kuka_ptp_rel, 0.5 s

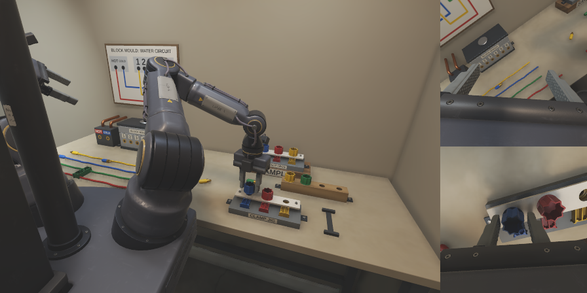R joints -32 77 -93 120 76 66 112, 354 -350 69, 0 0 -100, -34 -94 0, 44. L joints -1 -41 -11 134 14 41 100, 312 239 368, 74 -37 -56, -63 -69 -37, 110. Torso joints 557. Base. Camera -327 -375 491, 91 17 -38, 19 -98 2

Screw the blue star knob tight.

R: PTP_REL {A1 0.07, A2 -3.81, A3 2.69, A4 -0.40, A5 -3.14, A6 -3.90, A7 -37.09}
L: PTP_REL {A1 -0.04, A2 0.01, A3 -0.09, A4 0.10, A5 0.00, A6 -0.11, A7 -0.08}
